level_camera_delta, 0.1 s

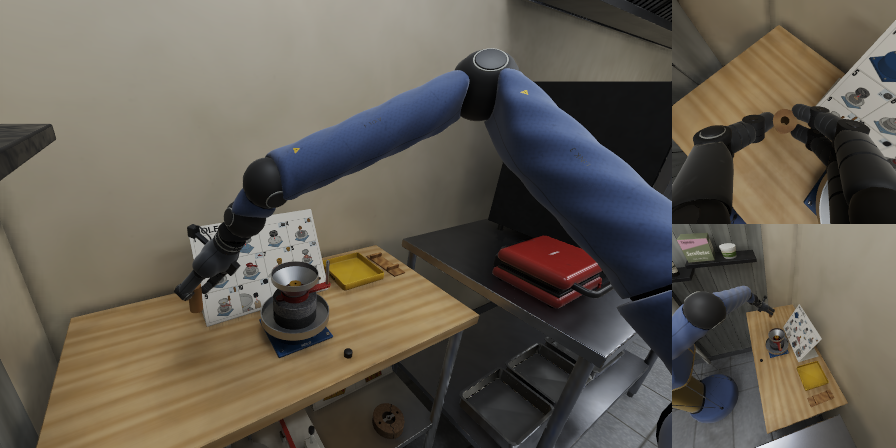R -310 441 616, -56 80 23, 35 -2 94, 20, tips 0 -23 176, 15 19 177, -15 20 178. Base. Camera 666, 2 39 92, 100 -5 0

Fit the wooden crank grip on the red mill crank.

R549473524499495497485t500511496i500491497m500491497 B500500500
